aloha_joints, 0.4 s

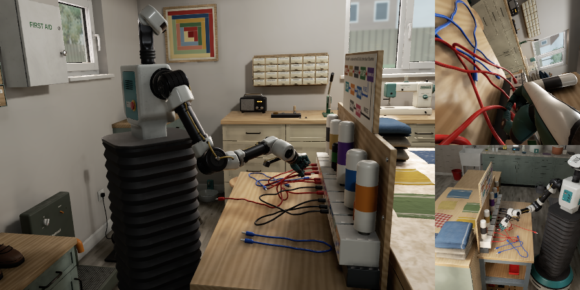R joints 9 24 90 39 -44 -56, 558 -362 80, 48 -27 -83, 72 66 20, 0, tips 19 38 107, 19 50 107, 7 45 62, -10 43 56, -22 42 51. Torso joints 425. Base. Camera -635 -1465 593, 54 82 -22, 83 -56 -4
[0.165, 0.416, 1.578, 0.677, -0.770, -0.972, 0.00, 0.019, 0.038, 0.107, 0.019, 0.050, 0.107, 0.007, 0.045, 0.062, -0.010, 0.043, 0.056, -0.022, 0.042, 0.051, 0.425, 0.000, 0.000, 0.000]

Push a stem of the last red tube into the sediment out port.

[0.177, 0.377, 1.554, 0.591, -0.747, -0.926, 0.00, 0.020, 0.056, 0.095, 0.023, 0.033, 0.095, 0.007, 0.046, 0.061, -0.010, 0.044, 0.054, -0.022, 0.043, 0.051, 0.425, 0.000, 0.000, 0.000]
